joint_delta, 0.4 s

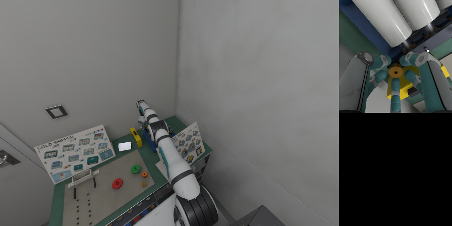R joints 8 76 29 0 75 -96, 808 -107 144, 0 0 -100, 4 100 0, 36, tips 0 -26 146, 25 -8 146, 15 21 146, -15 21 147, -25 -8 146. Torso joints 745. Base. Camera 17 138 906, 67 -44 -60, -55 -83 0

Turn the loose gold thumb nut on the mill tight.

R499502497498500118499t500500500i500500500m500500501r500500500l500500500 B500500500
